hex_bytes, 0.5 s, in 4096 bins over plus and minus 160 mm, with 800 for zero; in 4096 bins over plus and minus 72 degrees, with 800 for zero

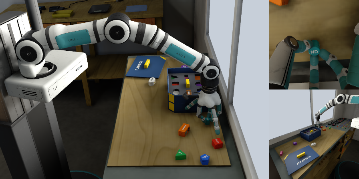R 260 867 1147, 0 100 0, 88 0 47, 18, tips 0 -17 146, 107 -35 134, 10 14 146, -9 14 146, -108 -35 133. Base. Camera 1708, -4 52 86, 100 8 0

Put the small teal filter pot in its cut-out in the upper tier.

82380C4B780380180EFAC8008008007C181182F800800800800800800876823850800800800
